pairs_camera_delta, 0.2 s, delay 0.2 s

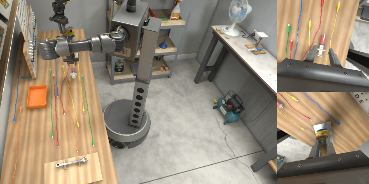R -633 -515 1733, -12 67 73, -91 -36 18, 23. L -514 -217 1612, -20 39 90, 96 -10 25, 40. Base. Camera 2050, 12 -68 -73

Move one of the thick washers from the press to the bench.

R: position x=+28 y=-11 z=-16 grip=-8 | L: position x=+0 y=+0 z=+0 | base forward=+0 left=+0 turn_left=+0.0
